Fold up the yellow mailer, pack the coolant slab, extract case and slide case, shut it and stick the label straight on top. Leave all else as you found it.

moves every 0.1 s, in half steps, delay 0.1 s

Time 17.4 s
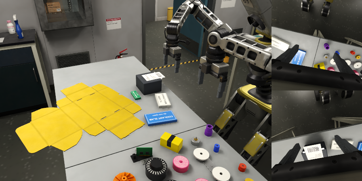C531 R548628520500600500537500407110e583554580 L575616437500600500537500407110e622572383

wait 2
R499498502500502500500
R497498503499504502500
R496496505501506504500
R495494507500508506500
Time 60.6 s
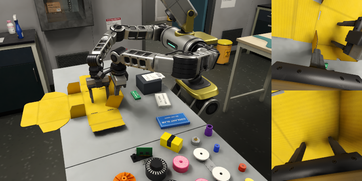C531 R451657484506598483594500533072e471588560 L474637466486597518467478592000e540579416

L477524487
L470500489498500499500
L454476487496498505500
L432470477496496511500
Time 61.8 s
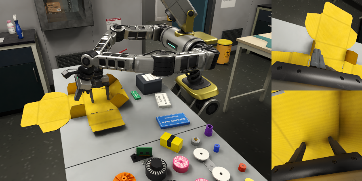C531 R451657484506598483594500533072e471588560 L427634449454589504466479592000e522584431

L442552477494498511500
L466538488
L487514495
hold
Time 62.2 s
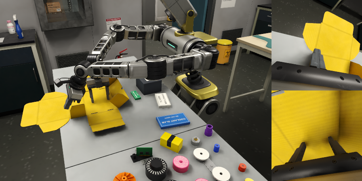C531 R451657484506598483594500533072e471588560 L419641446450587501466479592000e518590437

hold
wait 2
L494504498
L494506498
hold
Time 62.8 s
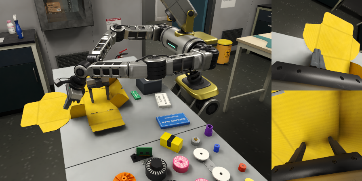C531 R451657484506598483594500533072e471588560 L419641446450586501466479592000e518590437

hold
hold
L496516501502502494500
L493530502504504489500
L493538506505506487500
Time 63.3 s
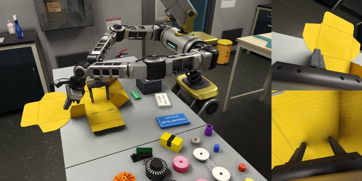C531 R451657484506598483594500534072e471588560 L418643446452588502467480592000e515592440

L496532505504506489500
L505514504
L513496505500500500500
L518484504499500504500
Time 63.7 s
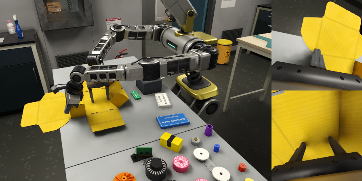C531 R451657484506598483594500534072e471588560 L419647447458590505468480593000e515594442

L521480508499500504500
L524480509499498504500
L526482510501498504500e528468463
L528486510501500504500e527470467
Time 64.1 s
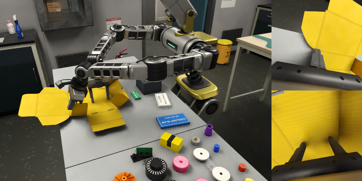C531 R452657484506598483594500534072e471588560 L424642449453588504468479593000e520588433

L528488510499500504500e525478471
L528492510499498502500e524484475
L530494511499498502500
L530498511499500502500
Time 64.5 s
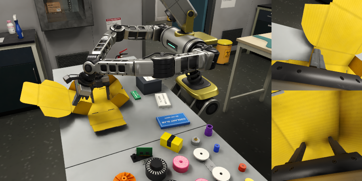C531 R452657484506598483594500535072e471588560 L429638451449586502468479592000e526583427

L530502511499500502500
L532506512499498502500
L535510510499498502500
L535514510497498501500
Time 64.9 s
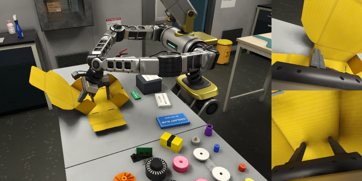C531 R452657484506598483594500535072e471588560 L436636453445583501469478593000e531581422

L535518510498498499500
L535522510500500500500
L531524507500498500500
L526526505498498499500
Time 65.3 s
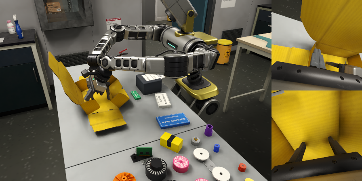C531 R452657484506598483594500535072e471588560 L443636456441581500469478593000e536580419

R501526504502500501468 L516526502
R498492516502502501500 L507522498
R495454532e497458533
R493420538501496504500
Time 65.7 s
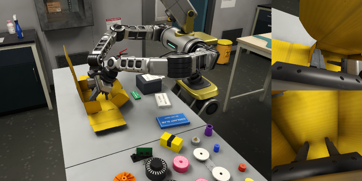C531 R452656486506599484594500534040e471587561 L446637457440580499469479593000e537580418

R498418542503486510500
R502430548507472515500
R504440553511460521500
R504446555514454526500
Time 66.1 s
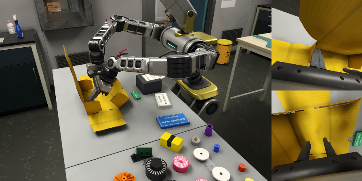C531 R452638497499599488587507548040e472572573 L446637457441581499469479593000e537579418

R504452553514450526500
R506466547513448522500 L501518498
R507482539513446517500
R508496531512446515500
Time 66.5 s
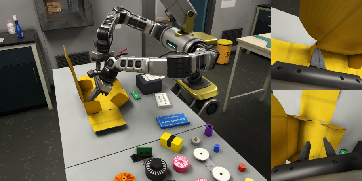C531 R454628508483598494560515579040e475566583 L446637457441581499469479593000e537579418

R507506526510446512500
R508510524511444510500
R508512524513444511500
R508512524513444511500
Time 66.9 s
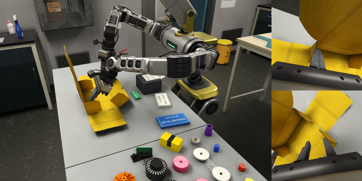C531 R456629514476597493520512597040e475566590 L446637457441581499469479593000e537579418

R510510525511444510500
R510510525511444510500e507500534
R507510522511448510500
R504506512506470507500
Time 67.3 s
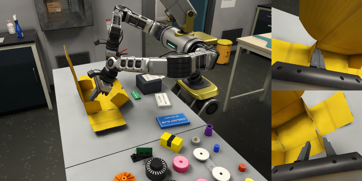C531 R458631520471595491476502597040e476567597 L446637457441581499469479593000e537579418

hold
R498502499500500500500
hold
L501518498
L504518499
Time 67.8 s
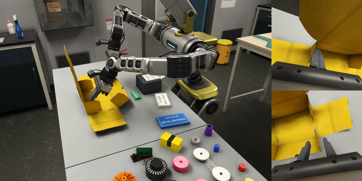C531 R459631521470595489468500595040e476567598 L446637457441581499469479593000e537579418

L508518501
L507516498
hold
hold
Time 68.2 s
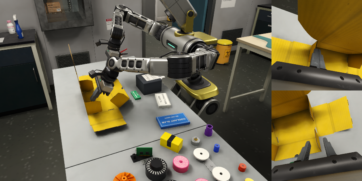C531 R459631521470595490468500595040e476567598 L448638457441581499469479593000e538580417

hold
R487542495500498500500
R474582490
R467596490501498498500
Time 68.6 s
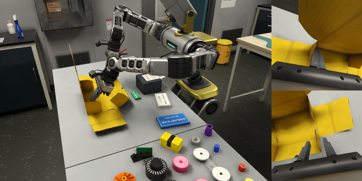C531 R457638520470595489467500595040e474571596 L448638457441581499469479593000e538580417

R467590490500496500500e483540477
R477568492
R485542495500500500490
R487520495501500498500
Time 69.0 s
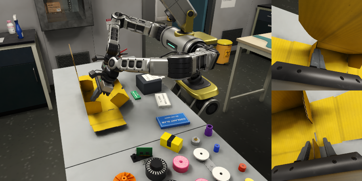C531 R451654519470595489466500594040e471578592 L448638457441581499469479593000e538579417

R484516496501500496500
R474514495
R467512492
R461512490501500504500
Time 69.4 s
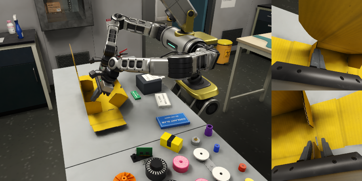C531 R447654517472595489466501594030e471579590 L448638457441581499469479593000e538580417

R459510489499500508500
R458510487497500509500
R456510486495500513500
R458508487495500515500
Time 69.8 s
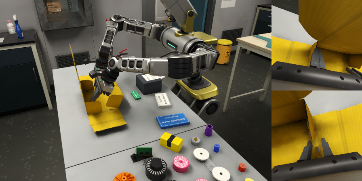C531 R439655514468594488466500594030e470581588 L448638457441581499469479593000e538580417

R459508489494500517500
R465510491495500515500
R474512495498500512470
R486512497
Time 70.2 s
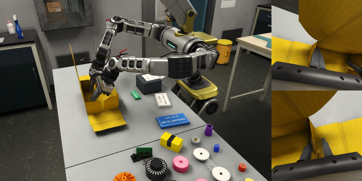C531 R431654511459590485466500594030e470582586 L448638457441581499469479593000e538580417

R494510500498500506500
hold
L499508497
L501486496500498489500
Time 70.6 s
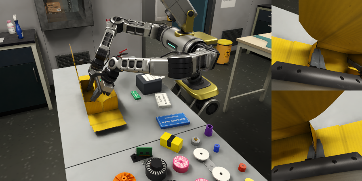C531 R430654511457589485466500594002e470582586 L448638457441581499469479593000e538580417

L507464494501498479500
R497510501 L517460489501502473500
L530474483501504468500
L537488475500504470500
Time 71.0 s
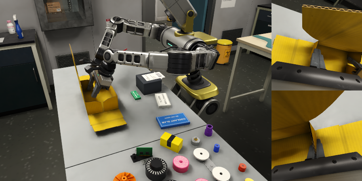C531 R430654511458589485466500594002e470582586 L452631454458591499466485593000e537575419

L540498468503504474500
L537510450510502484500
L534522431515502495500e550520461
L531532420516502502500
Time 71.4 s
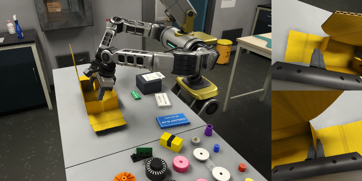C531 R430654511458589485466500594002e470582586 L460632443470595506467483593000e544577414

L531536415515500505500
L531544415513500505500
L528550417509500503500
L527556420
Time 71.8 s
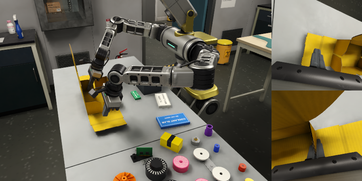C531 R430654511458589485466500594002e470582586 L467642425467593516468473591000e557586406

L527554427
L516534457
L503512486
L498502499
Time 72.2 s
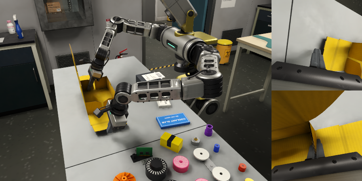C531 R430654511458589485466500594002e470582586 L471649415466593516468472590000e561590404

hold
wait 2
L499498502
hold
hold
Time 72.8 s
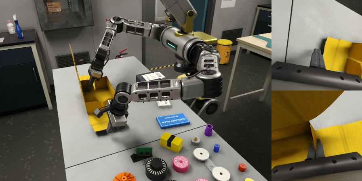C531 R430654511458589485466500594002e470582586 L471649415466593516468473591000e561590404

hold
L496526511502498501500
L494546523506498502500
L490536533515500505500
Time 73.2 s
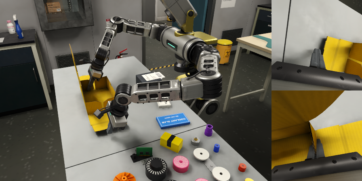C531 R430654511458589485466500594002e470582586 L470654417466592518467471590000e560592404

L486512539524500509500
L487500536530500511500
L488498534532500512500
L485500535534502512500
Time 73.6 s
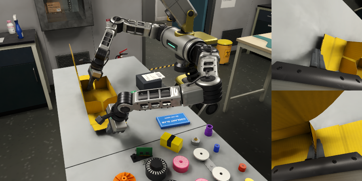C531 R429654512458589485467500594002e470582586 L468655424459584536469450581000e562596404

L483500534532502512500
L483504547526500510500e493514502
L477506562521502508511
L480490561514504503500
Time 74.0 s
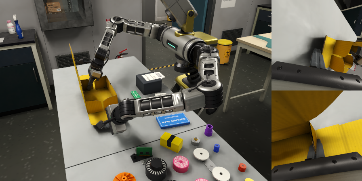C531 R429654513457589486468500595002e470582586 L466653430452572550474434570000e562599404

L484462539508500503524
L486444531505498504500
L484454543502500501514
L480464548
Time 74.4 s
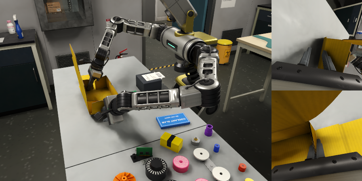C531 R430654512457589485466500594002e470582586 L462644441451568555475429566049e560597404

L479472552500500500507
L478474554
L478474554500500500506
R498510499499500504500 L478480554
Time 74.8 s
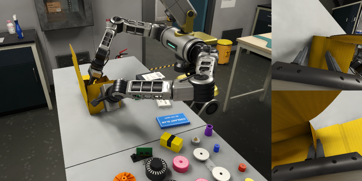C531 R430654511457589484466500594002e470582586 L458638453452568555475429566061e554594406

L479490552
L481502546498500499500
L484510537492500497500
L492514523482500496500
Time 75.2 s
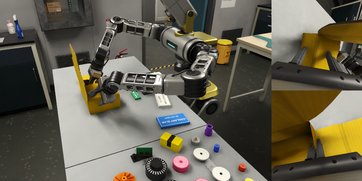C531 R430654511457589485466500594002e470582586 L454637463452570553475431568062e548591409

L497514509472498494496e474458518
Re500500500 L499514504467496492500
L497516501467496492497
L498518499467496492500
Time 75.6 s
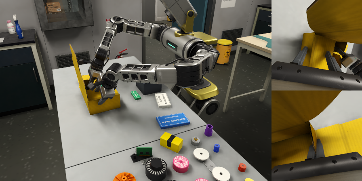C531 R430654511457589485466500594002e470582586 L453639464454582535471449581055e542582414

L498518499466496494496
L498518499466498494500
L499520497466498494496
L499522496466498494500
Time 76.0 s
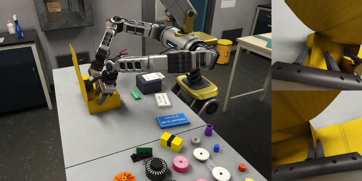C531 R430654511457589485466500594002e470582586 L453642464457589514467470589047e537576419

L499526496466498494493
L502536494466498494500
L502542494470500495486
L502532488482500498500
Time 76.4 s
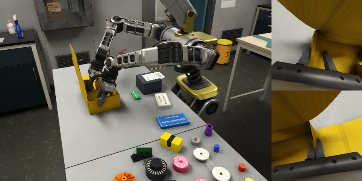C531 R429654512457589485466500594002e470582586 L454648463460591487465497594026e529571429

L503522491494500498490
L505512487501500498490
L504510489501502498491
L504508489501502498492
